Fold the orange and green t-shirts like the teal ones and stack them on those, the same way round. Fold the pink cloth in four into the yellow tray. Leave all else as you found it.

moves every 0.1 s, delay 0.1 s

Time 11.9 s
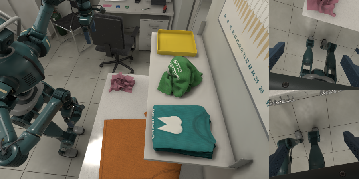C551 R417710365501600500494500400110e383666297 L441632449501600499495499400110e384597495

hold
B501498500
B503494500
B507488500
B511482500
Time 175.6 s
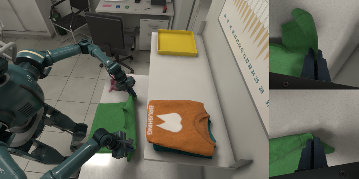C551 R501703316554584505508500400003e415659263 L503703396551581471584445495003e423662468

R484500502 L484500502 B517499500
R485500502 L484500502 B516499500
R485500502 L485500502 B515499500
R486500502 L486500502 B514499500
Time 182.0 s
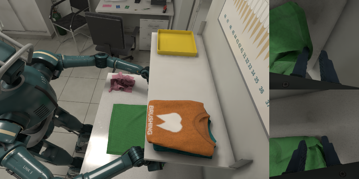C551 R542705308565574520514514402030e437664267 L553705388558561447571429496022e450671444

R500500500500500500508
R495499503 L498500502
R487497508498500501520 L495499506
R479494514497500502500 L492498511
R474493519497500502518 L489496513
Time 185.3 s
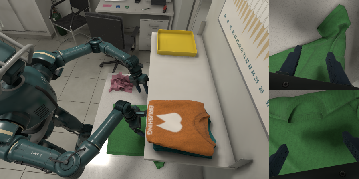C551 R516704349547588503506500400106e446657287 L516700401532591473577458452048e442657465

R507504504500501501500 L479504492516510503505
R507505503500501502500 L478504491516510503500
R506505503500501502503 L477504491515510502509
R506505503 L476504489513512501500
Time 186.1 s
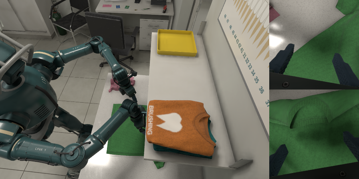C551 R521708352544590502504500400109e448659295 L498703393526597500558484420076e446652458

R505505503500501501500 L471506473506517499507
R505506503500501502500 L473507471506516498500
R505506502 L475507471505516498506
R504506502500500502500 L478508472505516499500
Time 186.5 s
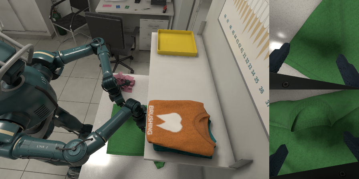C551 R524710354542591501502500400109e448660299 L485706381528596502532492406091e448652452

R504506502 L481508472505515499503
R504506502500500501500 L485508472504514499500
R504506501500501501500 L488509473503512499500
R503506501500501501500 L492510475501510498500
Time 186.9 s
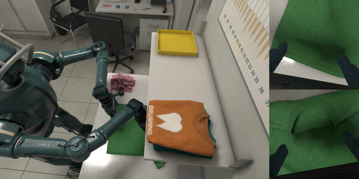C551 R526713355540592501502500400109e448661303 L477709369531595502511499401100e452652443

R503506502500500501500 L493511476500508498500
R502505501500500501500 L494512477500507498500
R502505501 L496511478500507499500
R502506501500500501500 L498511485500505499500
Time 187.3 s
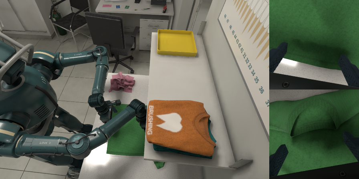C551 R527715355538592501501500400109e448662306 L474714359533594500498500400100e454654434

R501509500 L499512494
R501511500 L500513499
R501512499 L500512500
R501511500 L500512500
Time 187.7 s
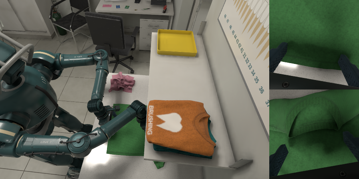C551 R528719355537593501501500400109e448664307 L473719355534594498494500400100e454657431

R500511500 L499513500
R500508500 L500510500
R501504500
R501501500
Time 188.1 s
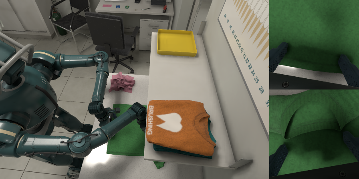C551 R528723355537593501501500400109e448666308 L473723355534594498494500400100e454659431

hold
hold
hold
L499503501
L496503501
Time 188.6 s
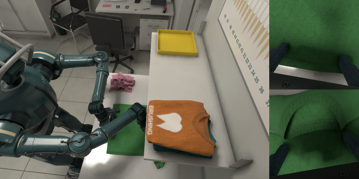C551 R528723355537593501501500400109e448666308 L473723355534594497494499400100e454659431

R501500500 L492502501
L488502502
R501500500 L485502502
R502499500 L483502502
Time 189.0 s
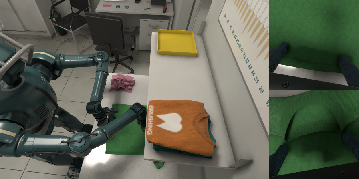C551 R528723355537593501501500400109e448666309 L470723355535594497494499400100e454659431

L482502502
R502500500 L482502502
L481502502
R502500500 L481502502
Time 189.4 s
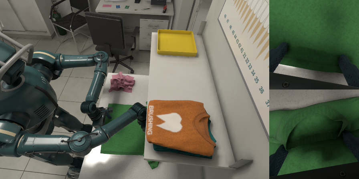C551 R529723355537593501501500400109e448666309 L463723355535594497494499400100e454659431

L482502502
L483502502
R501500500 L484502502
L486502502
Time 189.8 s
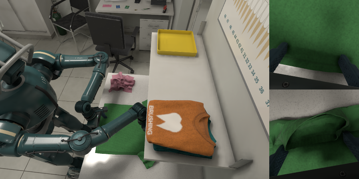C551 R529723355537593501501500400109e448666310 L457723356535594497494499400100e454659430

R501500500 L488502501
R501500500 L492502501
hold
hold
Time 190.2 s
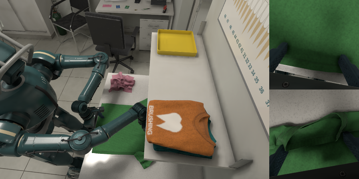C551 R530723355537593501501500400109e448666311 L452723356535594497494499400100e454660429

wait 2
R507500499500500497500
R514499499500500495500
R518500499500500493500
R520500499500500492500
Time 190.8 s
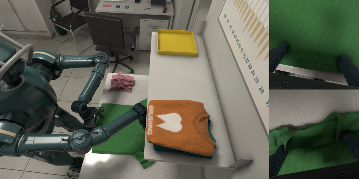C551 R532723355541591501501500400109e448666312 L452723356534594497494500400100e454660429

R520501498500500491500
R520500499500500490500
R519500499500499489500
R519500499500498489500
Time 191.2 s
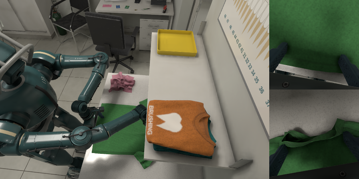C551 R540723354550587501501500400109e448667316 L452723356534594497494499400101e454660429

R518500498500498489500
R516500499500498490500
R513500499500499490500
R511500500501499491500
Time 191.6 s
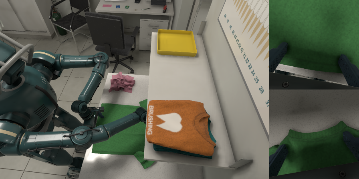C551 R548722354564577503504500400109e447669317 L452723356534594497494499400100e454660429

R509501499500499492500
R506501499500499494500
R503501500
R502501500500500499500
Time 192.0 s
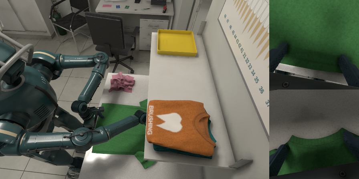C551 R551722354572569504506500400109e447671315 L452723356534594497494499400100e454660429

hold
hold
R498493499500500500497 L499497500501500501496
R495486497500501500492 L499492500501500501490
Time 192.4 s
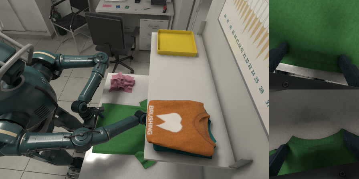C551 R552722354573568504506500400109e447671315 L452723356534594497494499400100e454660429

R493482495500501501500 L500489498
R491483495500501501493 L500488497500500501495
R490487492500501501500 L500491495500501502500
R488493488500502501493 L500494493500501502494
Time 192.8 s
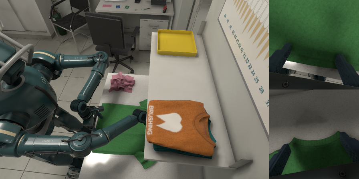C551 R549716353572569503505500400094e448667308 L452720355533594498494500400085e454658428

R487495483 L499496489
R486496479500502501492 L499496486500501501494
R484496474 L498497482500502501500
R483497471500502501491 L498497479500502502493
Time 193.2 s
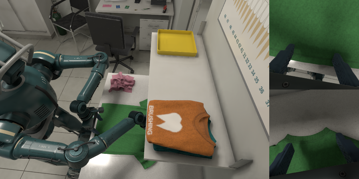C551 R544713347572570502503500400082e448664296 L452718352531595498493500400075e455657425

R482497468 L498497477
R482498468500502501492 L499498477500501501494
R482499468500502501500 L498499477500502501500
R483499469500502500493 L498500478500502502493
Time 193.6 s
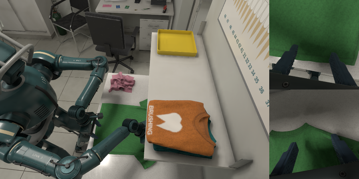C551 R536712333571570500500500400062e444661281 L451716342529596497491500400060e455657416

R483500470500502500500 L499501479
R483502473500502501494 L499501480500501501494
R483504475 L499502481
R484505476500501500494 L499503483500501500495
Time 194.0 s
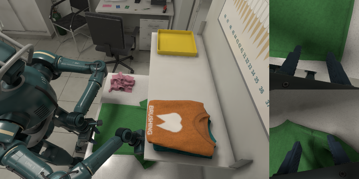C551 R530712322571570498497500400050e438660268 L451716334527596497489500401049e454657408

R485507477500501500500 L499504484
R486508478500501500495 L499504484500501501495
R488507480500501500500 L499504486
R489507482500501500497 L499504487500500500497
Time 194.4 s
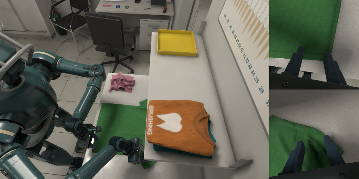C551 R523715311571571497496500400038e432661259 L450718326526596497487500401037e452658401

R490506484500501500500 L499503488500500500500
R491506487 L500503490
R495504492 L500502495
L500501498
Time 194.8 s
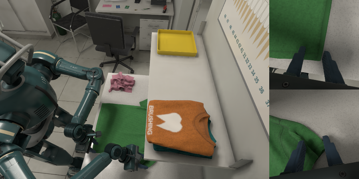C551 R519717304571571496494500400035e427662254 L450719321526597497487500401034e451659397

R500500500
hold
hold
R501503501 L500503501
R501507501500500500497 L500505502
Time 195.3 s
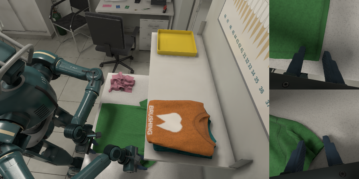C551 R519718303571571496494500400035e427662254 L450720321526597497487500401034e450659396

R501510501500501500497 L499508504
R501511501 L499509504
R501511502500500500500 L499509503
R501509502 L500507503
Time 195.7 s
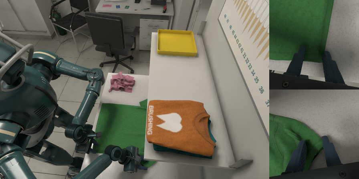C551 R519722304571571496494500400032e427664255 L449723322526597497487500401034e451661397

R501505501 L500504502500500500497
hold
hold
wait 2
R500504501500500501496 L501502501500500500496
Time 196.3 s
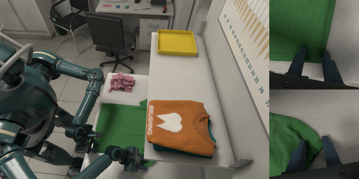C551 R519723304571570496494500400031e428665255 L449724322526597496487500401031e451661398

R500504501500500501490 L501502502500500500490
L501503503
R500504500500500501495 L501503503501500500495
L501502503
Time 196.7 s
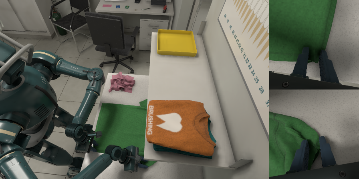C551 R519723305571570496494500400022e428665255 L449724323526596496487500401021e451661398

R500504501500500501494 L500502502500501501494
L500503503
R500504501499500501497 L500503503500500500497
R500504501 L501502503
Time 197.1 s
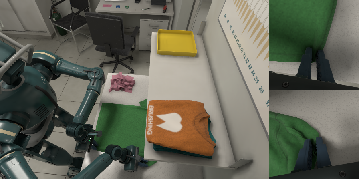C551 R519723305571570496494500400011e428665256 L449724324526597496487500401011e451661399

R500504501500500501495 L501502503501500500495
L501503503
R500504501
L501503502
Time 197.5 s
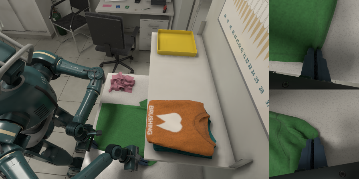C551 R519723305571570496494500400003e429665256 L449724325526596497487500401003e452661400

hold
hold
hold
R502501498500499501500 L501502501
R503499495500498501500
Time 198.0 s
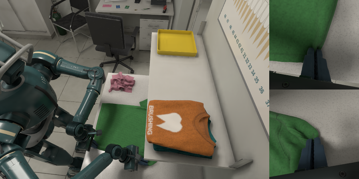C551 R519723306571570496494500400003e429665256 L449724325526596497487500401003e452661400

R505496492500497500500 L500501500
R506494491500496500500 L500500500
R507494490500496500500 L500499500
R508495489500497499500
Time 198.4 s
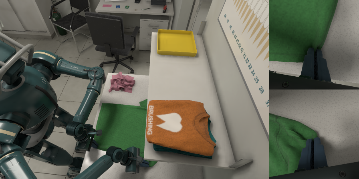C551 R521721303571571498498500400003e428664255 L449724325526596497487500401003e452661400

R508496489500497499500 L500498500
R508497490500497499500
R507498491500497499500 L501498500
R506499493500498499500
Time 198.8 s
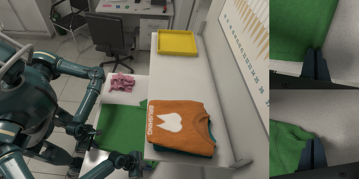C551 R525720299571570502502500400003e426663253 L449723325526597497487500401003e452661400

R504499495 L500499500
hold
R500500500
hold
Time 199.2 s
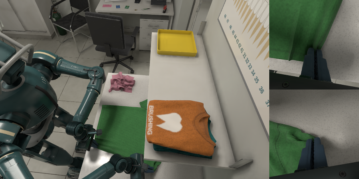C551 R526719297572569503504500400003e426663253 L449722325526597497487500401003e452660400

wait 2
R500497500500499499500 L500499500501500500500
R500493501500499498500 L500498500502500500500
R500489502500500497500 L500496500503500500500
R500487504500500497500 L500495500504500501500
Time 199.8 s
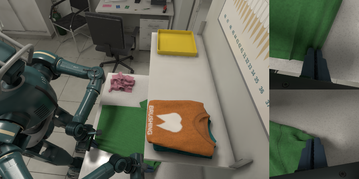C551 R526717297573568503505500400003e426662253 L449722325526597499487502401003e451660400

R501486506501499496500 L500495501504500501500
R502485508501499496500 L500495502505500500500
R502485511500499496500 L500494503505500500500
R502484515500499496500 L500494504506500500500
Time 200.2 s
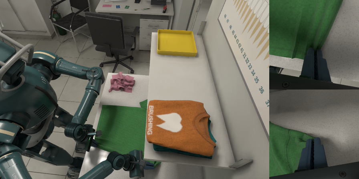C551 R526712299576565504505500400003e425661252 L450720326525597504487507401003e451658397

R502484519500499496500 L501494504506499500500
R502484523500500496500 L500494505507499500500
R502486527500500497500e511494511 L501494506507500500500
R503488530500499497500 L501494507507500500500
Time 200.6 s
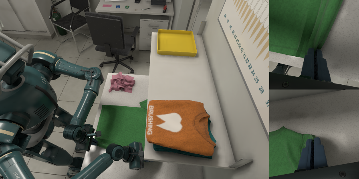C551 R527705308580560505506500400003e427660254 L450717328525596514487517402003e450656395

R503491533 L500495507507500500500
R503493535500499498500 L500496507507500500500
R504496536500499499500 L501497508507500500500
R504499537 L501498509507499500500
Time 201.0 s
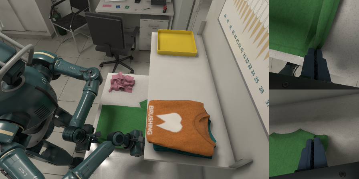C551 R528701320581558506507500400003e433659261 L450716330525594522487526404003e449655392

R504502537500499500500 L501499508507499500500
R503505535500499500500 L501500508508500500500
R503508533 L500501508508500500500e497496494
R503510531500499501500 L500502507507500500500e497493495
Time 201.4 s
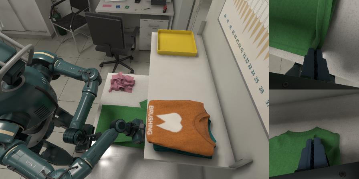C551 R529702335581558507508500400003e440660271 L450715334525592532488535407003e448654390

R502513528 L501503506506500499500e496493492
R502515525500499502500 L501504505506499500500e496496493
R502515520500499502500 L500504504506499500500e496499493
R502515517500498502500 L500504504506500500500e496501492
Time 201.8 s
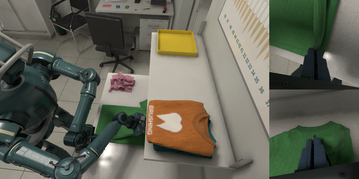C551 R530708348580559507509500400003e444662281 L451716337524588541489545411003e447652388

R501516513500499502500 L500504503506500500500
R501514510500499502500 L501504502505499500500
R500514507500499502500 L500505502505500500500
R500513505500499502500 L499504501504500500500e498511495
